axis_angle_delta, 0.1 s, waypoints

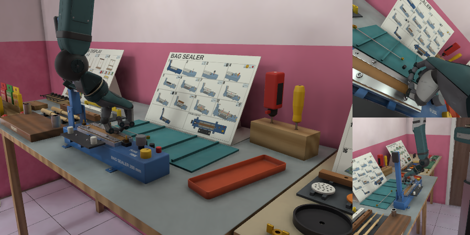R 325 -346 870, 7 -1 -100, 52 -85 4, 0, tips 14 37 106, 23 54 109, 6 44 70. Base. Camera -499 -459 1138, 96 -5 -26, -6 -100 -1

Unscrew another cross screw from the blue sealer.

position: 0.0 0.1 -0.1; rotation: 0.83 0.43 0.36 0.1; thumb: -0.4 0.1 0.0; index: 0.2 -0.1 0.0; middle: 0.0 0.0 0.0
base: 0.0 0.0 0.0
